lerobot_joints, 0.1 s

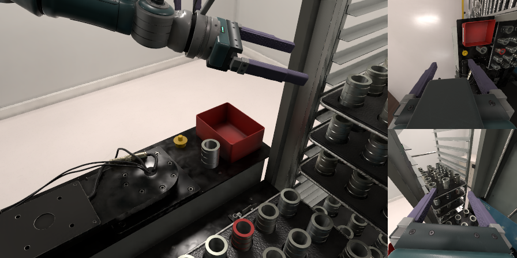R joints 10 65 -27 87 -22 3 -86, 486 -353 483, 94 20 -28, 17 -98 -14, 80. L joints 55 18 -73 117 61 -102 134, 242 12 429, 0 -11 -99, 70 -71 8, 80. Torso joints 905. Camera 405 -831 701, -13 78 -62, 99 17 0
{"right_j1.pos": 9.5, "right_j2.pos": 64.6, "right_j3.pos": -27.4, "right_j4.pos": 87.5, "right_j5.pos": -21.7, "right_j6.pos": 2.5, "right_j7.pos": -85.8, "right_grip.pos": 100, "left_j1.pos": 54.6, "left_j2.pos": 18.1, "left_j3.pos": -72.8, "left_j4.pos": 117.3, "left_j5.pos": 61.4, "left_j6.pos": -102.2, "left_j7.pos": 134.0, "left_grip.pos": 100, "t1.pos": 904.6}

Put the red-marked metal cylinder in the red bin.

{"right_j1.pos": 16.7, "right_j2.pos": 67.0, "right_j3.pos": -33.4, "right_j4.pos": 78.8, "right_j5.pos": -39.5, "right_j6.pos": 17.3, "right_j7.pos": -73.2, "right_grip.pos": 100, "left_j1.pos": 54.6, "left_j2.pos": 18.1, "left_j3.pos": -72.8, "left_j4.pos": 117.2, "left_j5.pos": 61.4, "left_j6.pos": -102.2, "left_j7.pos": 134.0, "left_grip.pos": 100, "t1.pos": 904.6}
